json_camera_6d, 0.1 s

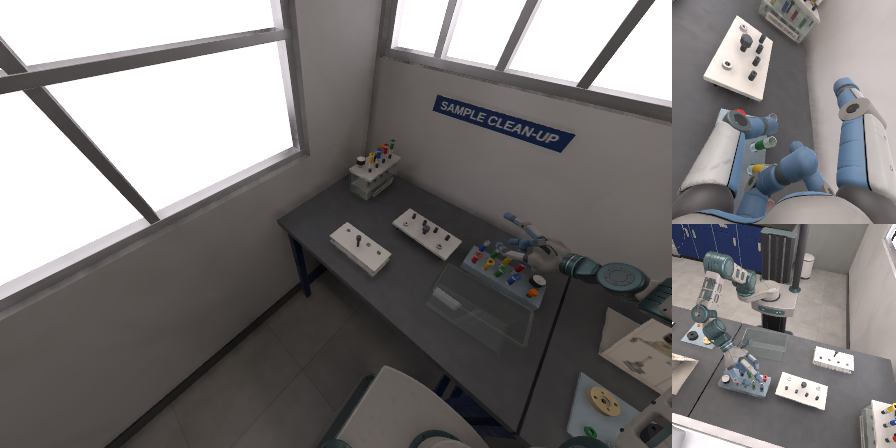R 558 65 728, -25 -24 94, 95 -22 20, 29, tips 0 -24 157, 94 0 158, 0 24 158, 24 0 98. Base. Camera 733, 0 -65 -76
{"arm": {"position": [0.558, 0.065, 0.728], "rotation": [-0.163, -0.946, -0.281, 0.954, -0.223, 0.200], "gripper": 0.029, "thumb": [0.000, -0.024, 0.157], "index": [0.094, 0.000, 0.158], "middle": [0.000, 0.024, 0.158], "ring": [0.024, 0.000, 0.098]}, "base": [0.000, 0.000, 0.000]}

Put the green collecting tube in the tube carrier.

{"arm": {"position": [0.558, 0.071, 0.735], "rotation": [-0.163, -0.946, -0.281, 0.955, -0.223, 0.196], "gripper": 0.029, "thumb": [0.000, -0.024, 0.157], "index": [0.093, 0.000, 0.157], "middle": [0.000, 0.025, 0.157], "ring": [0.023, 0.000, 0.098]}, "base": [0.000, 0.000, 0.000]}
